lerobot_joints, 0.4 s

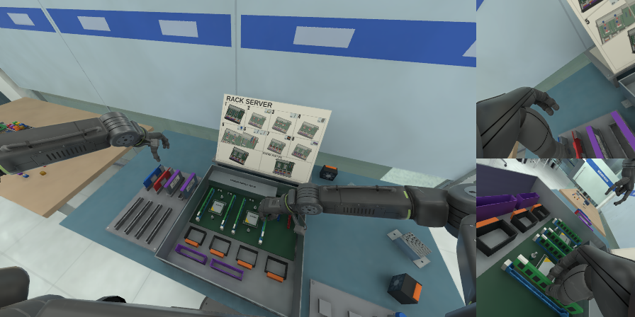R joints 78 48 -113 118 65 -29 2, 390 -77 61, 0 0 -100, 26 97 0, 0, tips 12 32 104, 20 45 105, 4 45 105, -8 28 55, -17 33 46. L joints 108 70 -118 108 64 -50 50, 545 331 216, 0 0 -100, -100 -1 0, 58, tips 13 -4 105, 20 -75 105, 6 -74 105, -8 -34 56, -18 -33 50. Torso joints 771. Base. Camera 134 7 636, 69 6 -72, 8 -100 0
{"right_j1.pos": 77.9, "right_j2.pos": 48.5, "right_j3.pos": -113.3, "right_j4.pos": 117.9, "right_j5.pos": 64.5, "right_j6.pos": -28.9, "right_j7.pos": 2.1, "right_grip.pos": 0, "right_thumb_x.pos": 12.2, "right_thumb_y.pos": 32.2, "right_thumb_z.pos": 104.3, "right_index_x.pos": 20.3, "right_index_y.pos": 44.7, "right_index_z.pos": 104.9, "right_middle_x.pos": 3.9, "right_middle_y.pos": 44.7, "right_middle_z.pos": 105.2, "right_ring_x.pos": -7.8, "right_ring_y.pos": 28.3, "right_ring_z.pos": 55.2, "right_little_x.pos": -16.9, "right_little_y.pos": 32.9, "right_little_z.pos": 46.3, "left_j1.pos": 108.4, "left_j2.pos": 69.6, "left_j3.pos": -118.1, "left_j4.pos": 108.0, "left_j5.pos": 64.5, "left_j6.pos": -50.0, "left_j7.pos": 49.9, "left_grip.pos": 71, "left_thumb_x.pos": 12.6, "left_thumb_y.pos": -4.1, "left_thumb_z.pos": 104.6, "left_index_x.pos": 20.1, "left_index_y.pos": -74.7, "left_index_z.pos": 105.4, "left_middle_x.pos": 5.6, "left_middle_y.pos": -74.0, "left_middle_z.pos": 104.7, "left_ring_x.pos": -8.0, "left_ring_y.pos": -33.6, "left_ring_z.pos": 55.6, "left_little_x.pos": -18.2, "left_little_y.pos": -33.0, "left_little_z.pos": 49.8, "t1.pos": 771.3, "forward.pos": 0.0, "left.pos": 0.0, "turn_left.pos": 0.0}

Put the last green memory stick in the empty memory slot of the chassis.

{"right_j1.pos": 76.7, "right_j2.pos": 48.1, "right_j3.pos": -113.6, "right_j4.pos": 116.7, "right_j5.pos": 63.9, "right_j6.pos": -27.5, "right_j7.pos": 1.1, "right_grip.pos": 0, "right_thumb_x.pos": 14.6, "right_thumb_y.pos": 50.7, "right_thumb_z.pos": 96.9, "right_index_x.pos": 18.3, "right_index_y.pos": 36.9, "right_index_z.pos": 101.7, "right_middle_x.pos": 4.1, "right_middle_y.pos": 35.1, "right_middle_z.pos": 100.3, "right_ring_x.pos": -7.8, "right_ring_y.pos": 28.3, "right_ring_z.pos": 55.3, "right_little_x.pos": -16.8, "right_little_y.pos": 32.9, "right_little_z.pos": 46.3, "left_j1.pos": 108.4, "left_j2.pos": 69.6, "left_j3.pos": -118.1, "left_j4.pos": 108.0, "left_j5.pos": 64.5, "left_j6.pos": -50.0, "left_j7.pos": 49.9, "left_grip.pos": 72, "left_thumb_x.pos": 12.7, "left_thumb_y.pos": -4.5, "left_thumb_z.pos": 104.6, "left_index_x.pos": 20.1, "left_index_y.pos": -74.8, "left_index_z.pos": 105.4, "left_middle_x.pos": 5.5, "left_middle_y.pos": -74.2, "left_middle_z.pos": 104.7, "left_ring_x.pos": -8.0, "left_ring_y.pos": -33.6, "left_ring_z.pos": 55.7, "left_little_x.pos": -18.1, "left_little_y.pos": -33.0, "left_little_z.pos": 49.9, "t1.pos": 771.3, "forward.pos": -0.1, "left.pos": 0.3, "turn_left.pos": 0.0}
